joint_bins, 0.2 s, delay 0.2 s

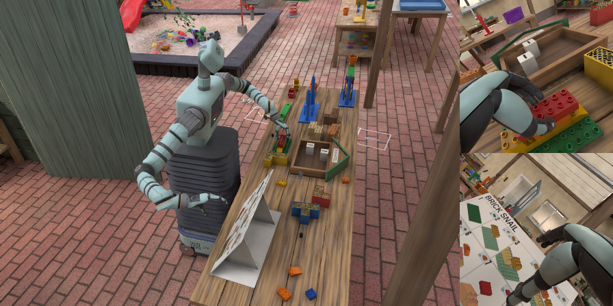R joints -30 53 58 91 151 -78 -43, 298 -599 1003, 57 23 -79, 73 29 61, 81, tips 13 -10 103, 18 89 104, 3 90 105. L joints 14 63 -30 126 52 -55 75, 417 208 809, -1 -41 -91, -100 5 -1, 31, tips 14 -17 104, 20 -61 105, 6 -60 104. Torso joints 224. Base. Camera 694 -1442 1946, -28 75 -59, 95 30 -7

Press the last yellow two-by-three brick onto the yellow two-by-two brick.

128 128 128 128 128 128 128 255 128 128 128 128 128 128 128 128 128 152 136 120 133 154 116 114 136 128 128 129 128 128 128 128 128 129 128 128 128 128
